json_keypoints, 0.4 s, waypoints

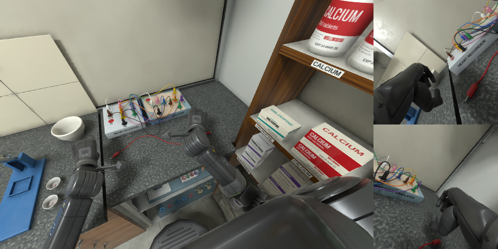R 483 -233 88, 52 -27 -81, 72 -37 58, 9, tips 18 29 107, 17 65 108, 7 43 74, -10 40 66, -22 39 59. L 507 211 62, 58 23 -78, -81 4 -59, 9, tips 18 -30 106, 18 -64 108, 7 -44 74, -10 -40 66, -21 -39 60. Base. Camera 64 -29 571, 62 -25 -74, -37 -93 0
{"right": {"points": [421.5, -200.2, 185.4, 472.8, -227.5, 79.4, 494.2, -238.3, 96.6], "thumb": [17.7, 29.5, 106.6], "index": [17.5, 64.7, 107.8], "middle": [6.6, 43.2, 74.4], "ring": [-9.8, 40.2, 66.0], "little": [-21.7, 38.7, 59.2]}, "left": {"points": [437.9, 182.7, 155.5, 495.7, 211.4, 53.2, 519.3, 210.1, 70.4], "thumb": [17.5, -29.6, 106.2], "index": [17.6, -63.8, 108.0], "middle": [6.6, -43.8, 74.0], "ring": [-10.1, -40.2, 65.7], "little": [-21.2, -38.8, 59.8]}, "base": [0.0, 0.0, 0.000]}

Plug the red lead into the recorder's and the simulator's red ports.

{"right": {"points": [440.2, -201.8, 167.6, 446.1, -263.8, 64.0, 472.2, -272.6, 75.0], "thumb": [17.7, 29.4, 106.6], "index": [17.4, 64.5, 107.7], "middle": [6.6, 43.2, 74.6], "ring": [-9.9, 40.2, 65.6], "little": [-21.2, 38.8, 59.0]}, "left": {"points": [468.5, 114.5, 143.7, 482.4, 181.4, 44.0, 509.3, 185.3, 54.6], "thumb": [18.0, -29.1, 106.2], "index": [17.5, -64.5, 107.9], "middle": [5.7, -43.9, 73.7], "ring": [-10.1, -40.3, 65.5], "little": [-20.9, -38.7, 59.8]}}
